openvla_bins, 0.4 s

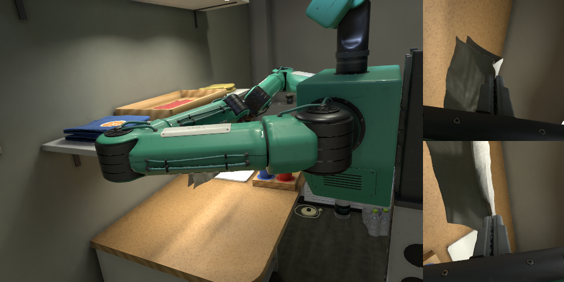R 49 -17 1110, -55 63 55, -69 -71 13, 2. L -46 40 952, -54 64 55, -69 -71 14, 2. Base. Camera 601, -10 -95 -30

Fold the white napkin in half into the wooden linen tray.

124 99 118 128 128 128 11 125 99 119 128 128 128 0 128 128 128
